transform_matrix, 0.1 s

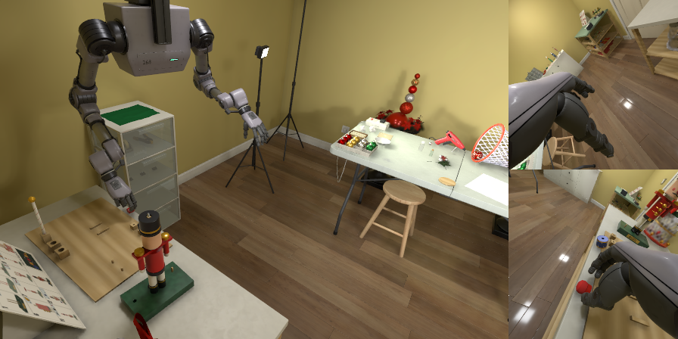R 187 -263 45, -1 13 -99, 99 11 0, 39, tips 15 20 125, 23 74 126, 5 74 126, -11 40 66, -27 38 59. L 306 344 240, 10 12 -99, -99 6 -9, 96, tips 15 12 123, 26 -105 124, 5 -106 125, -16 -106 122, -40 -102 103. Base. Camera 1290 -635 898, -60 61 -51, 68 73 7
right matrix: -0.104 0.994 -0.014 0.187 0.986 0.105 0.131 -0.263 0.132 0.000 -0.991 0.045; gripper: 0.039; thumb: 0.015 0.020 0.125; index: 0.023 0.074 0.126; middle: 0.005 0.074 0.126; ring: -0.011 0.040 0.066; little: -0.027 0.038 0.059
left matrix: -0.044 -0.994 0.097 0.306 -0.992 0.055 0.117 0.344 -0.122 -0.091 -0.988 0.240; gripper: 0.096; thumb: 0.015 0.012 0.123; index: 0.026 -0.105 0.124; middle: 0.005 -0.106 0.125; ring: -0.016 -0.106 0.122; little: -0.040 -0.102 0.103
base: 0.000 0.000 0.000

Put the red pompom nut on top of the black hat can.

right matrix: -0.104 0.995 -0.013 0.186 0.986 0.105 0.129 -0.255 0.130 0.001 -0.992 0.028
